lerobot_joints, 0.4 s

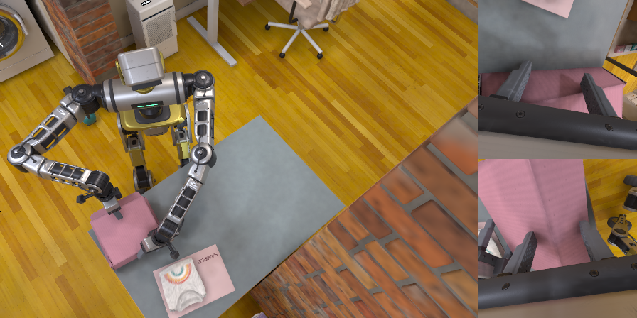R joints 87 50 -81 113 83 -89 -46, 440 -178 150, 17 6 -98, -93 -32 -18, 62. L joints 84 -5 -105 35 116 -53 -129, 601 -86 44, 16 -46 -88, 28 -83 48, 71. Torso joints 435. Base. Camera 922 80 1546, -39 16 -90, 21 97 8
{"right_j1.pos": 86.8, "right_j2.pos": 49.7, "right_j3.pos": -81.0, "right_j4.pos": 113.0, "right_j5.pos": 83.4, "right_j6.pos": -89.1, "right_j7.pos": -46.0, "right_grip.pos": 56, "left_j1.pos": 83.7, "left_j2.pos": -5.2, "left_j3.pos": -105.1, "left_j4.pos": 35.3, "left_j5.pos": 116.3, "left_j6.pos": -52.6, "left_j7.pos": -128.8, "left_grip.pos": 65, "t1.pos": 435.4, "forward.pos": 0.0, "left.pos": 0.0, "turn_left.pos": 0.0}

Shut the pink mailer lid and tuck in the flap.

{"right_j1.pos": 86.2, "right_j2.pos": 49.6, "right_j3.pos": -81.3, "right_j4.pos": 112.6, "right_j5.pos": 82.6, "right_j6.pos": -88.4, "right_j7.pos": -46.3, "right_grip.pos": 56, "left_j1.pos": 83.6, "left_j2.pos": -5.4, "left_j3.pos": -105.1, "left_j4.pos": 35.0, "left_j5.pos": 116.4, "left_j6.pos": -52.7, "left_j7.pos": -129.0, "left_grip.pos": 65, "t1.pos": 435.3, "forward.pos": -0.2, "left.pos": 0.1, "turn_left.pos": 0.0}
